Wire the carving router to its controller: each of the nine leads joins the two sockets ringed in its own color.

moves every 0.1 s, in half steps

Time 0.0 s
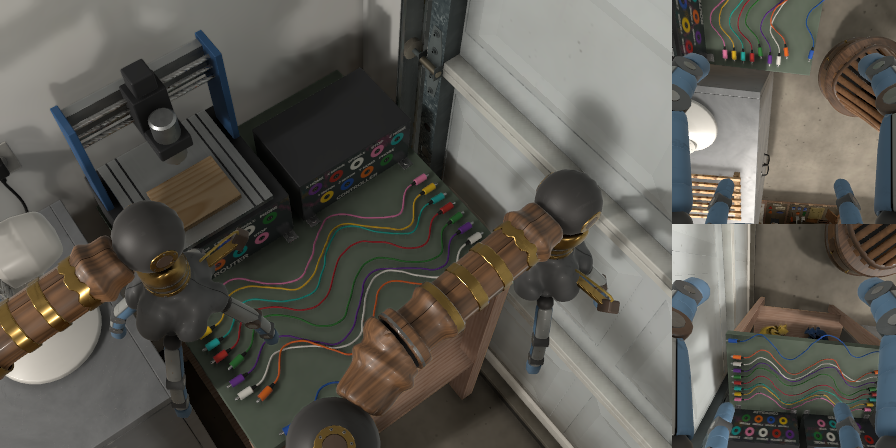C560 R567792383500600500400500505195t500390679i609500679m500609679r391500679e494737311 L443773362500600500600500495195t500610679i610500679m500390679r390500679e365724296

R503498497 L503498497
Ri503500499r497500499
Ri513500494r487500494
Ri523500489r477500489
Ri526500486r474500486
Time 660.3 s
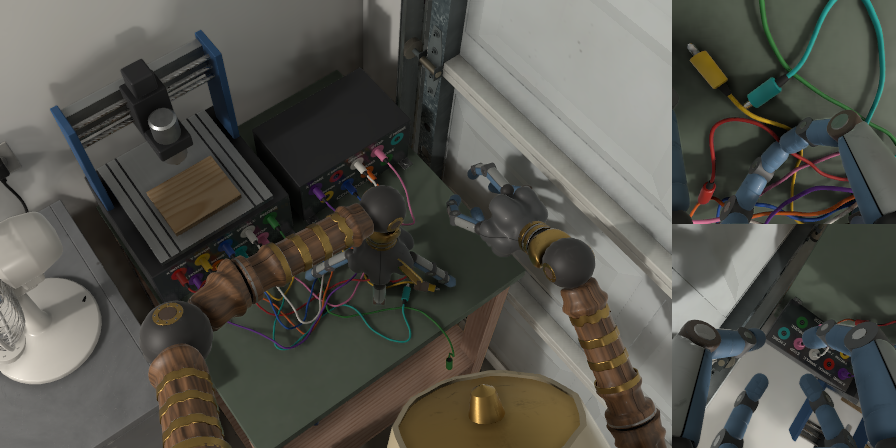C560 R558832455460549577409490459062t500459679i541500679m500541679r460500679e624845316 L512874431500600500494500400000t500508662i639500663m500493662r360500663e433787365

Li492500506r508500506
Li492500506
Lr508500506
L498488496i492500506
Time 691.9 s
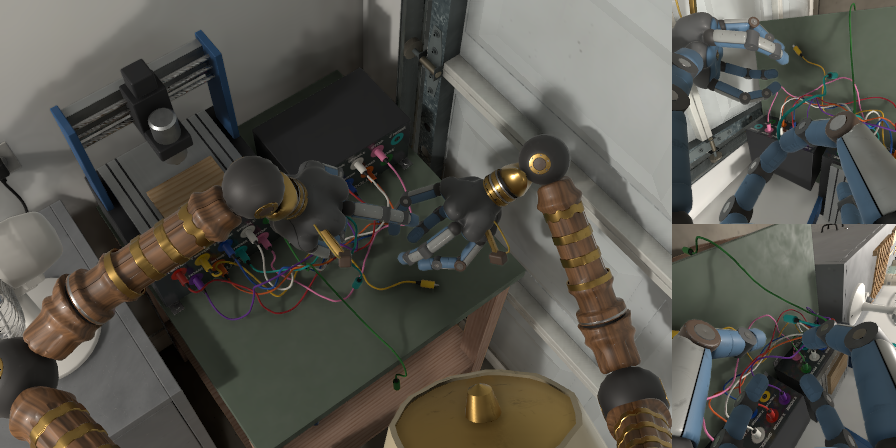C560 R526824424426565480437446556062t500460679i541500679m500541679r460500679e612826352 L496786417540585534489541409000t500508664i616500677m500491664r385500677e386763341

hold
R501498497
R500498496
hold
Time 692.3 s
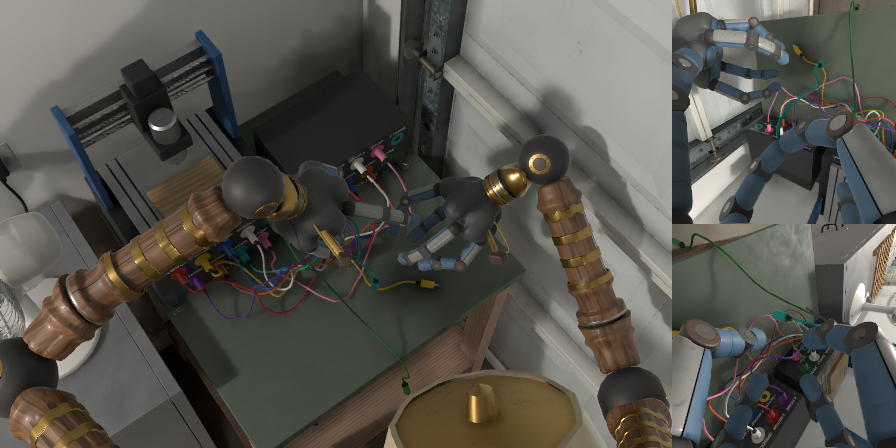C560 R525824424426565480437446556062t500460679i541500679m500541679r460500679e612827352 L496786417540585534489541409000t500508664i616500677m500491664r385500677e386763341

hold
hold
hold
hold
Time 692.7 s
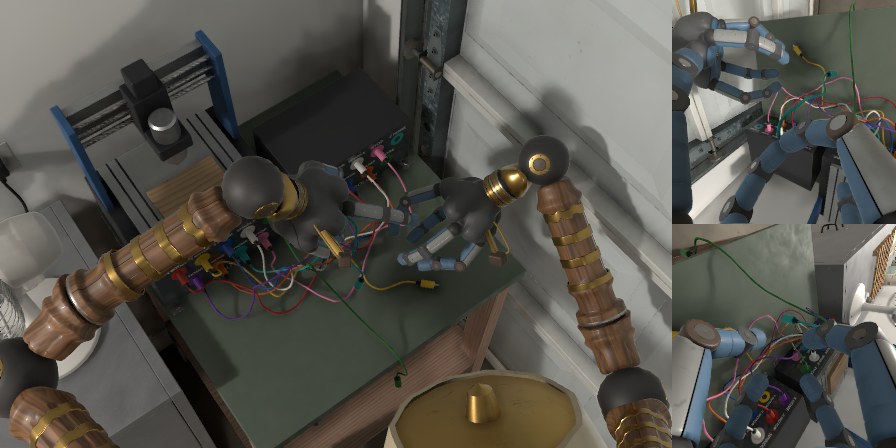C560 R525824424426565480437446556062t500460679i541500679m500541679r460500679e612827352 L496786417540585534489541409000t500508664i616500677m500491664r385500677e386763341

hold
hold
hold
hold
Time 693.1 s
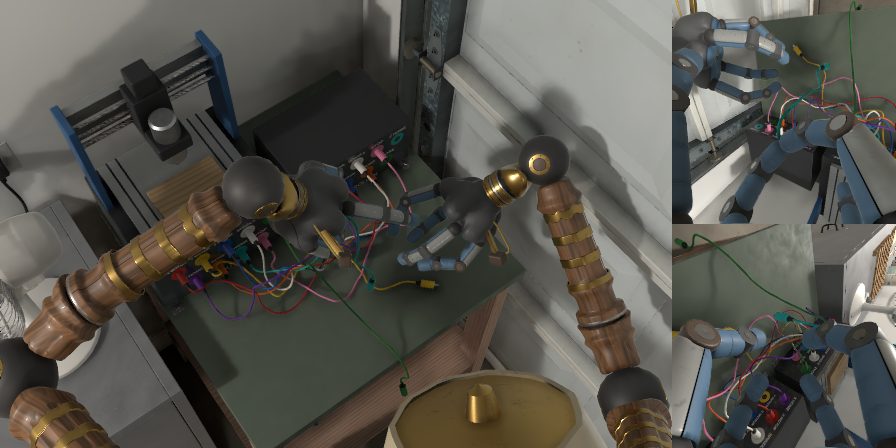C560 R525824424426565480437446556062t500460679i541500679m500541679r460500679e612827352 L496786417540585534489541409000t500508664i616500677m500491664r385500677e386763341

hold
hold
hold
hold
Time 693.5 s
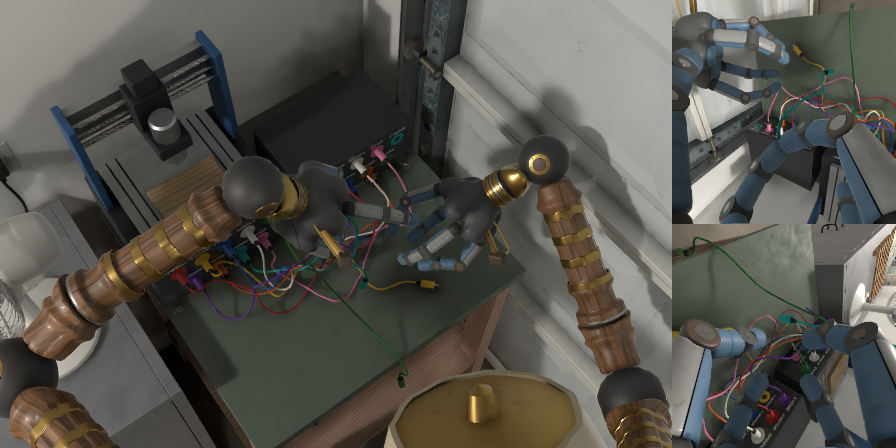C560 R525824424426565480437446556062t500460679i541500679m500541679r460500679e612827352 L496786417540585534489541409000t500508664i616500677m500491664r385500677e386763341

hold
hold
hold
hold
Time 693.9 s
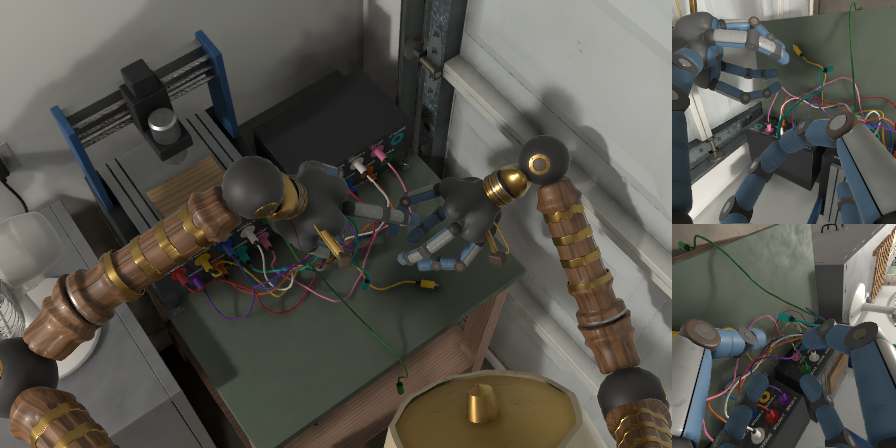C560 R525824424426565480437446556062t500460679i541500679m500541679r460500679e612827352 L496786417540585534489541409000t500508664i616500677m500491664r385500677e386763341

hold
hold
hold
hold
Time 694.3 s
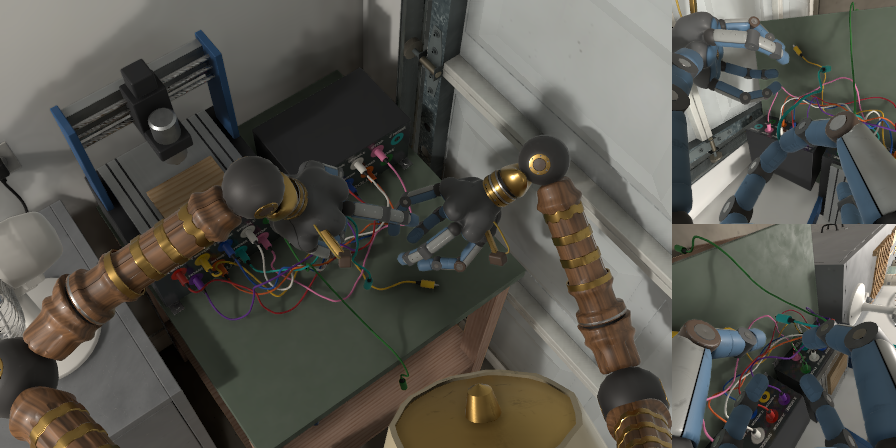C560 R525824424426565480437446556062t500460679i541500679m500541679r460500679e612827352 L496786417540585534489541409000t500508664i616500677m500491664r385500677e386763341

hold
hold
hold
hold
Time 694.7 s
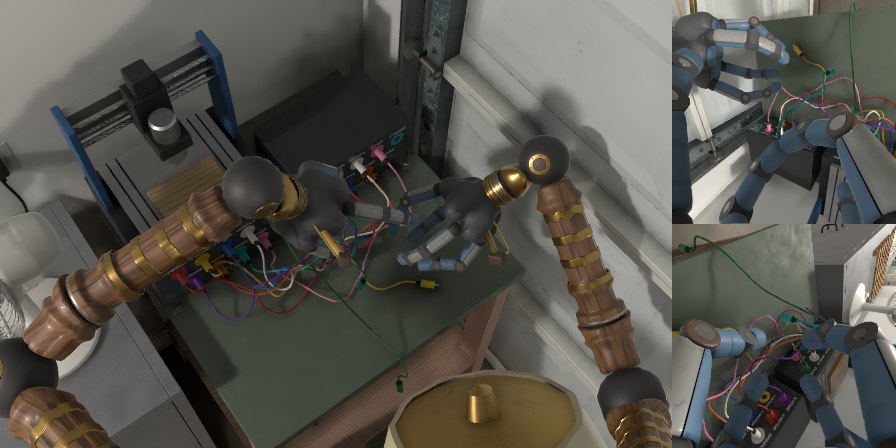C560 R525824424426565480437446556062t500460679i541500679m500541679r460500679e612827352 L496786417540585534489541409000t500508664i616500677m500491664r385500677e386763341

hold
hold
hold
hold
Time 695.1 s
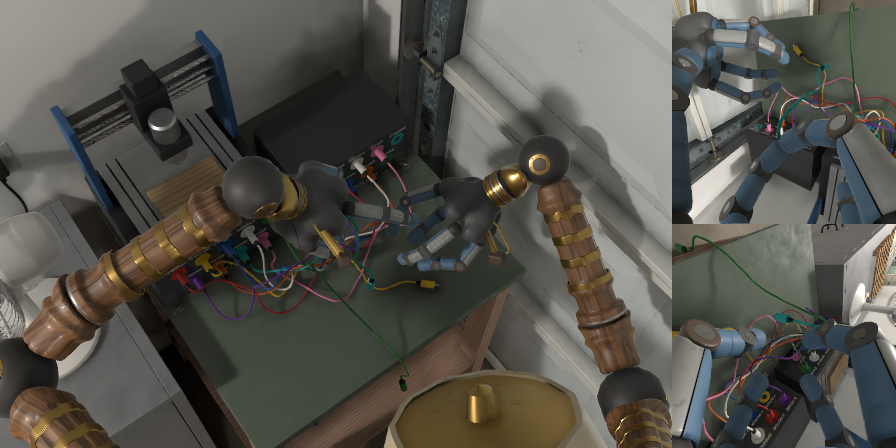C560 R525824424426565480437446556062t500460679i541500679m500541679r460500679e612827352 L496786417540585534489541409000t500508664i616500677m500491664r385500677e386763341

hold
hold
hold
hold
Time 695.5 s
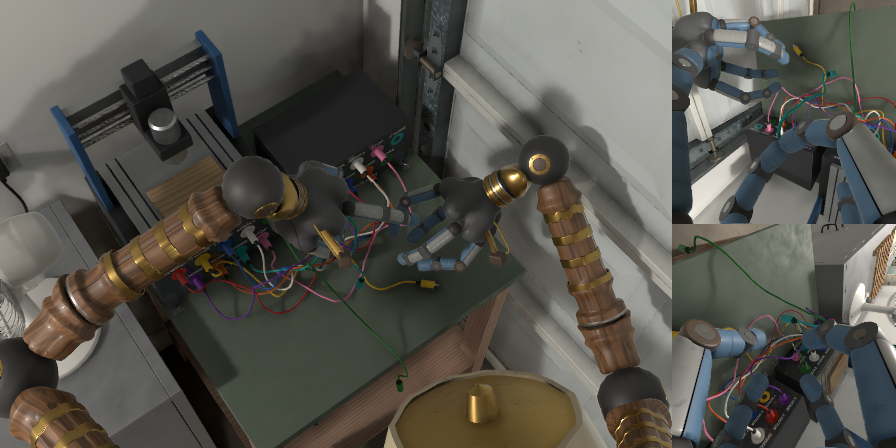C560 R525824424426565480437446556062t500460679i541500679m500541679r460500679e612827352 L496786417540585534489541409000t500508664i616500677m500491664r385500677e386763341

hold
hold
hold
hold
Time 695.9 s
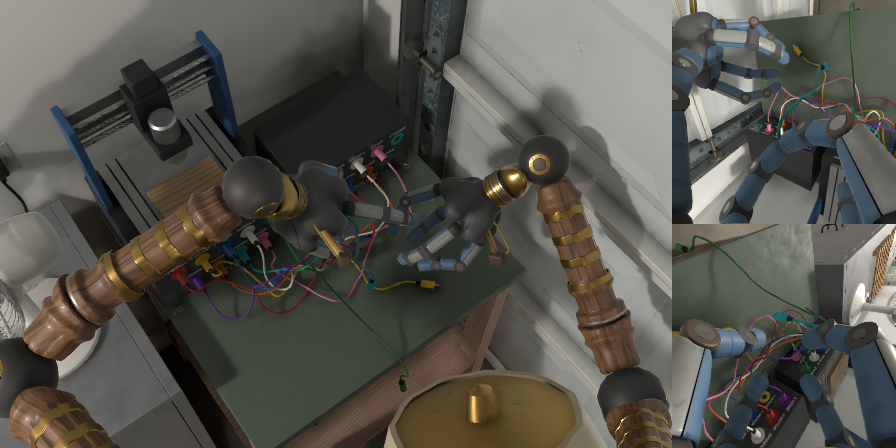C560 R525824424426565480437446556062t500460679i541500679m500541679r460500679e612827352 L496786417540585534489541409000t500508664i616500677m500491664r385500677e386763341

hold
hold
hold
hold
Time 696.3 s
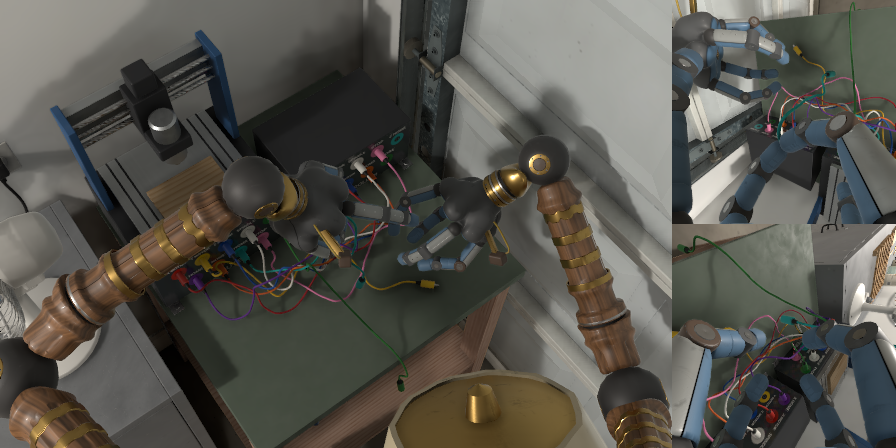C560 R525824424426565480437446556062t500460679i541500679m500541679r460500679e612827352 L496786417540585534489541409000t500508664i616500677m500491664r385500677e386763341

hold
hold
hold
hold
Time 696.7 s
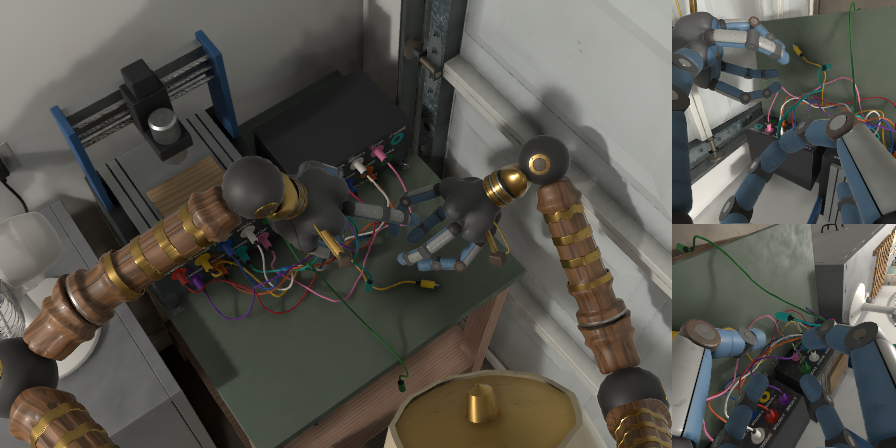C560 R525824424426565480437446556062t500460679i541500679m500541679r460500679e612827352 L496786417540585534489541409000t500508664i616500677m500491664r385500677e386763341

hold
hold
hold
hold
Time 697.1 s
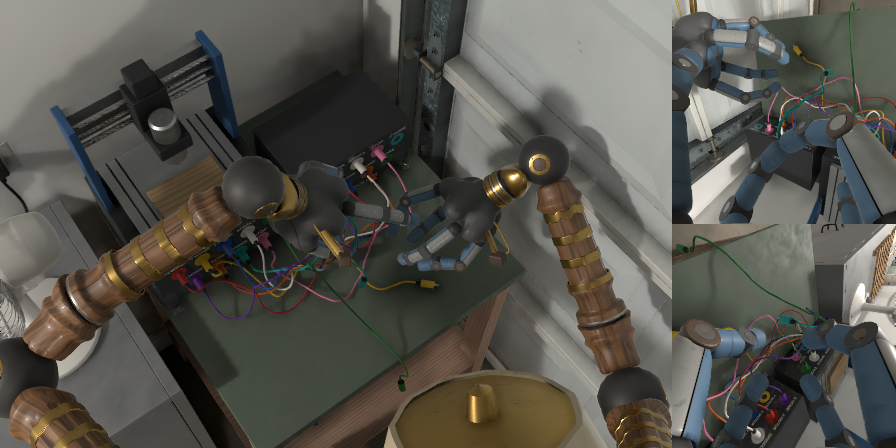C560 R525824424426565480437446556062t500460679i541500679m500541679r460500679e612827352 L496786417540585534489541409000t500508664i616500677m500491664r385500677e386763341

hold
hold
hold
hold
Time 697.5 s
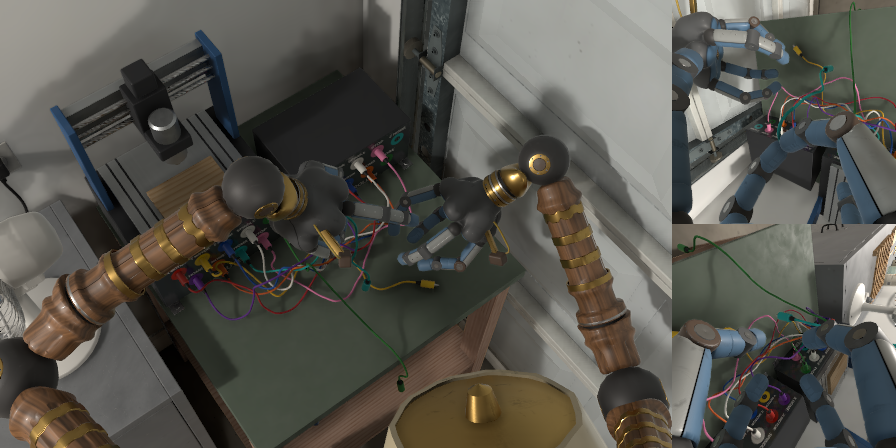C560 R525824424426565480437446556062t500460679i541500679m500541679r460500679e612827352 L496786417540585534489541409000t500508664i616500677m500491664r385500677e386763341

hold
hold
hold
R484520489508494492500
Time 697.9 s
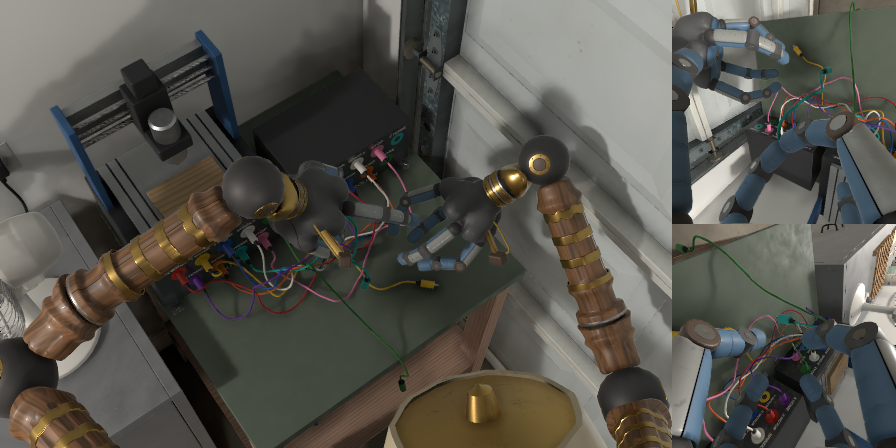C560 R525824424426565480437446556062t500460679i541500679m500541679r460500679e612827352 L496786417540585534489541409000t500508664i616500677m500491664r385500677e386763341

R467540480517486484500
R461546476519484483500 L501498497
R464540477517486484500
R466532478512490488500
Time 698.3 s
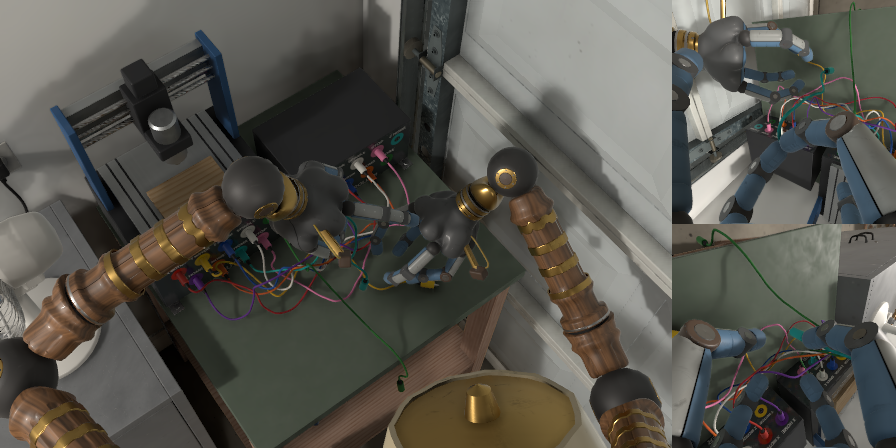C560 R518833419437575481426448543062t500460679i541500679m500541679r460500679e609828352 L496786417540585534489541409000t500508664i616500677m500491664r385500677e386763341

R467524480509492492500t500502500i497500500m500497500r503500500
R466520482506496493500t500508500i492500500m500492500r508500500e489498505
R467514484505498496500t500511500i488500500m500488500r512500500
R469510483504498498500t500511500i488500500m500488500r512500500
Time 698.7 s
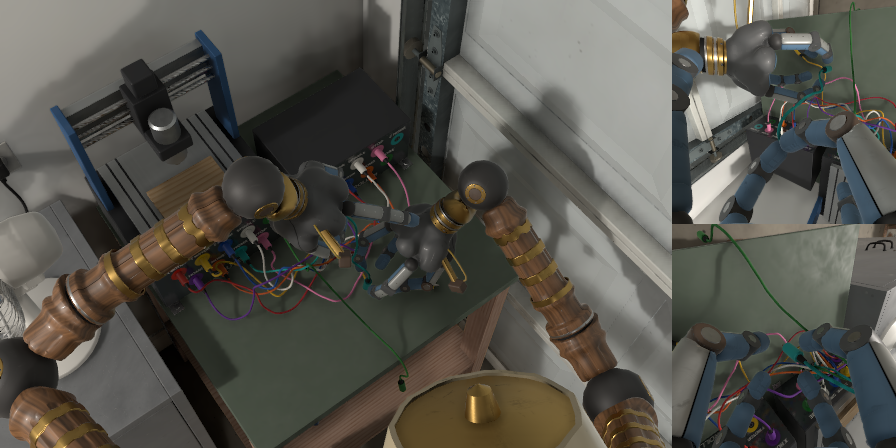C560 R510838416442579483421450537048t500467679i534500679m500534679r466500679e606828352 L496786417540585534489541409000t500508664i616500677m500491664r385500677e386763341

R471510484502498499500t500511500i488500500m500487500r513500500
R483504490502498499500t500511500i487500500m500487500r513500500
R496500495t500504500i497500499m500497499r503500499
Rt500506497i489500495m500490495r511500495
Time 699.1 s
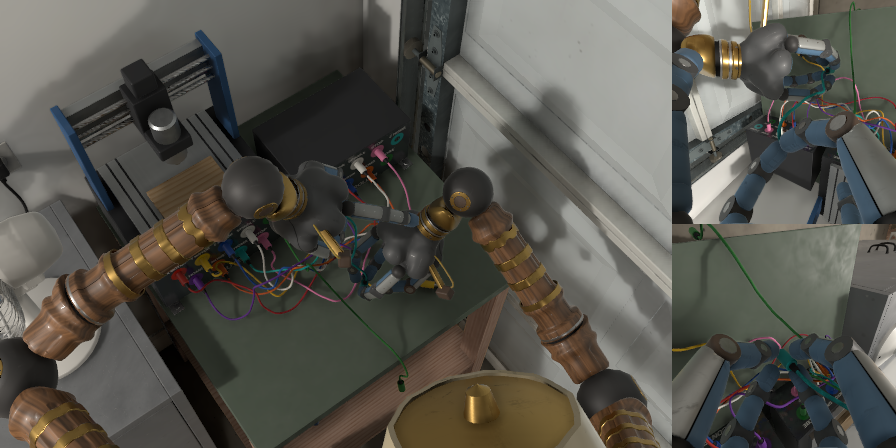C560 R506840414443580483420451535022t500479679i521500679m500521679r480500679e604829352 L496786417540585534489541409000t500508664i616500677m500491664r385500677e386763341

Rt500502500i497500500m500497500r503500500
Rt500503501i497500501m500497501r503500501
Ri504500502m500504502r496500502
Rt500504500r497500500
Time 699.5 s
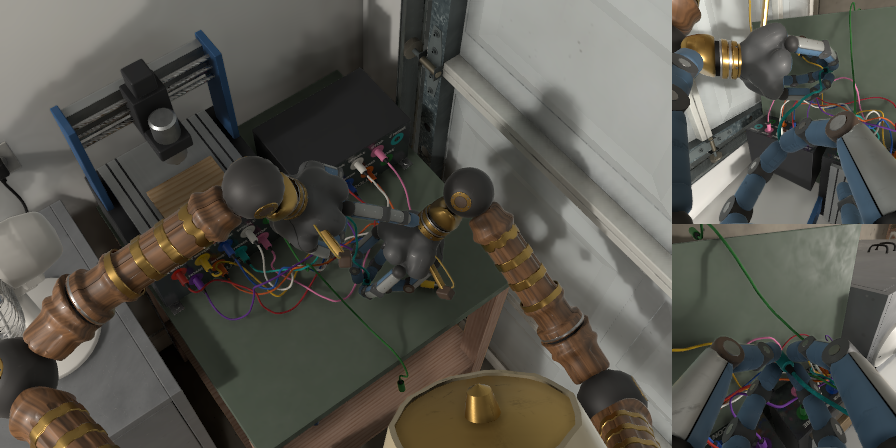C560 R506840414442580483421450535016t500482679i518500679m500518679r482500679e604829351 L496786417540585534489541409000t500508664i616500677m500491664r385500677e386763341

Rt500505500i503500500
Rt500505500
Rt500505500
Rt500505500
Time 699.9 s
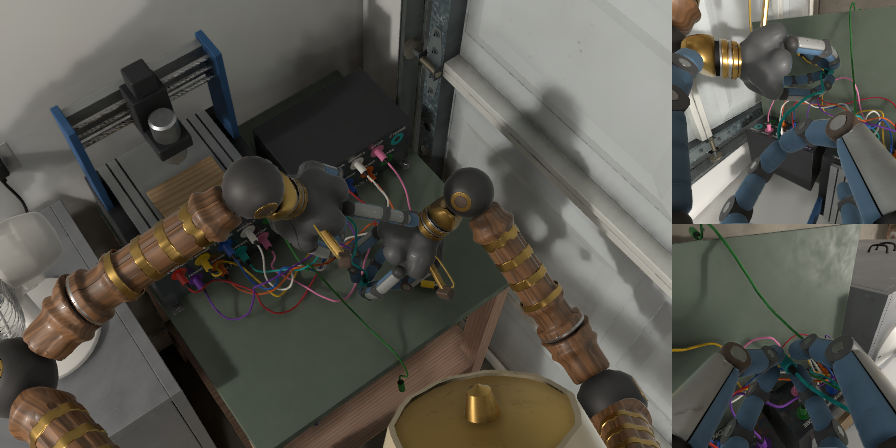C560 R506840414442580483421450535014t500488679i521500679m500522679r480500679e604829351 L496786417540585534489541409000t500508664i616500677m500491664r385500677e386763341

Rt500503498i495500498m500494497r505500498
Rt500510493i483500491m500481490r517500491
Rt500517487i473500483m500470481r527500483
Rt500520486i475500483m500469480r525500483
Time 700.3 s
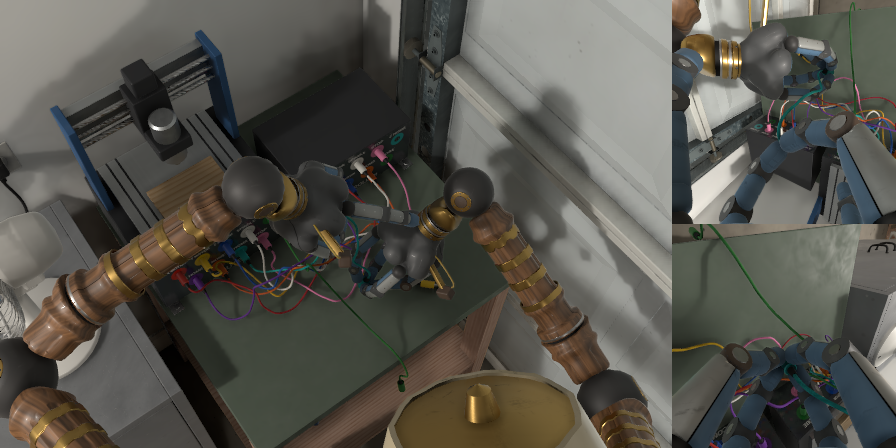C560 R506840414442580483421450535009t500490678i515499676m500519678r487500676e604829351 L496786417540585534489541409000t500508664i616500677m500491664r385500677e386763341

Rr522500485
Ri477501485
Rm499471481
hold
hold
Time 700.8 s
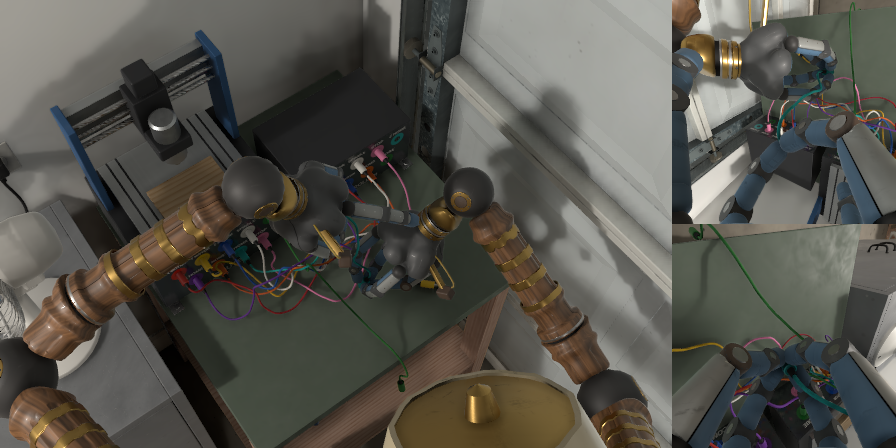C560 R506840414442580483421450535008t500491677i514499676m500518678r488500675e604829351 L496786417540585534489541409000t500508664i616500677m500491664r385500677e386763341

L497500499501498502500t500493493i503500499m500512490r497500499
R503494501504498498500 L489500500502496504500t500503497i514500493m500500495r485500492
R510486522519486494500 L477498502502492505500t500514498i521500487m500488498r478500487
R517478543536474488500 L464494503503490507500t500516500i524500484m500483500r479500486e489480490
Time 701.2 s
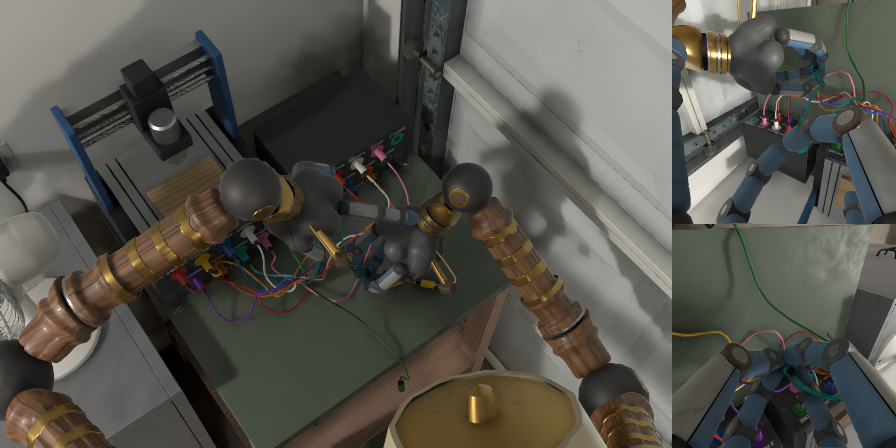C560 R507838418446583487417450524008t500491677i514499676m500518678r488500675e605827354 L492786418536586537492542409011t500517662i632500668m500486661r368500668e385762340

R519474553544470485500 L452488506503488512500t500514501i517500487r484500489e484468488
R521474552546468484500 L444484507504484514500t500506501i510500492r489500492
R521474552546468484500 L440484507506482513500
R521474552546468484500 L440484507506482515500
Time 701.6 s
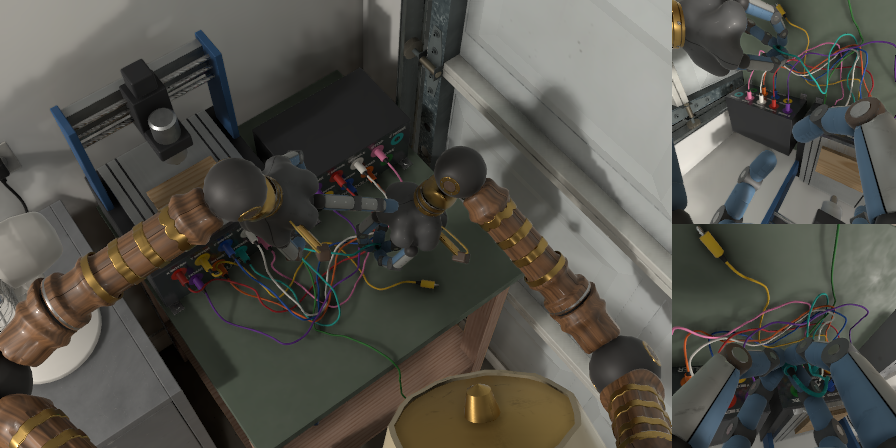C560 R512833431458591505410459487008t500491677i514499676m500518678r488500675e608818362 L478783420523587543499545411032t500526663i646500657m500475663r355500658e380756336

R520474550546468484500i478502485 L438484508505482515500e485468485
R521476552546468486500 L444484507504484514500e488470488
R523480553546470486500e531472510 L466490502504490509500e495482493
R523484551546470484500 L491494500
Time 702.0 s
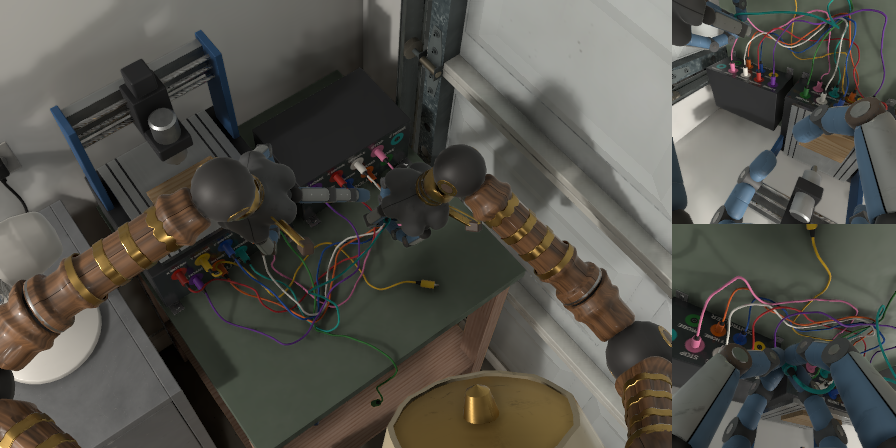C560 R517829444465590527414480454008t500491677i514499676m500518678r488500675e614811365 L468781422512587548504548412032t500526663i646500657m500474663r355500659e377750332

R524490550547472483500
R524500549547474483500
R524504550549476483500
R524510550551478482500
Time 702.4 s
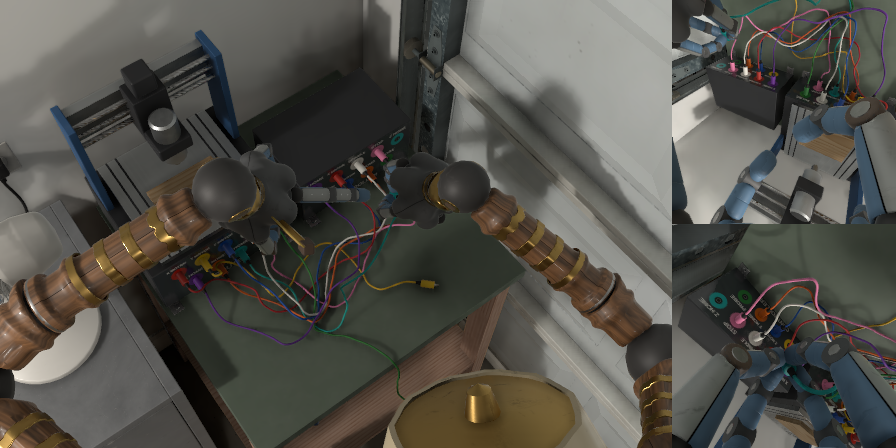C560 R522829456469580551425512436008t500491677i514499676m500518678r488500675e621810363 L468781422512587548504548412032t500526663i646500657m500474663r355500659e377750332

R524514550551478482500
R524516550551478482500
R526518550549480483500
R525520548550480485500
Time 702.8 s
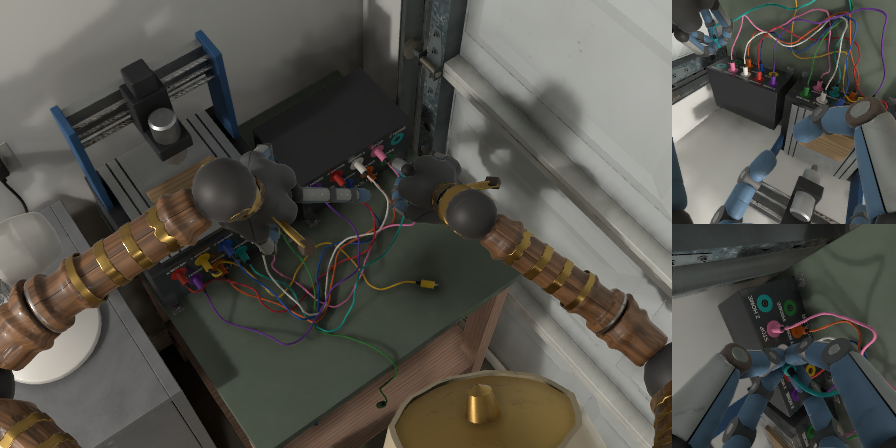C560 R527832469470562573440547435008t500491677i514499676m500518678r488500675e628814357 L468781422512587548504548412032t500526663i646500657m500474663r355500659e377750332

R524520549550478485500
R521524548547478483500i478503486m499470480r522501485
R518530545546480484500
R513536540542480486500
